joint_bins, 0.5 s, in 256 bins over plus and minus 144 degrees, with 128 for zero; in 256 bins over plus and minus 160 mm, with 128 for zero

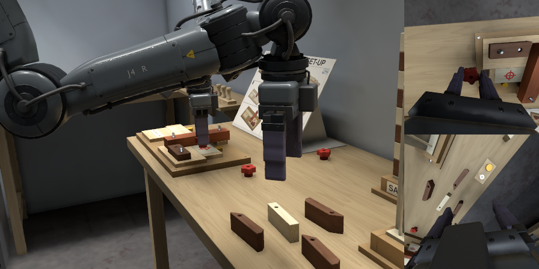R joints 12 -4 -27 97 6 -110 22, 452 -49 999, 0 0 -100, 0 -100 0, 94. L joints -8 81 -57 129 -35 -44 140, 133 345 901, 0 1 -100, -50 87 0, 36. Torso joints 757. Base. Camera 610 -675 1222, -41 87 -27, 91 41 -6

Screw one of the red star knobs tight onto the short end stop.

128 128 128 128 128 128 128 255 118 134 121 128 152 130 133 71 128 128 128 128
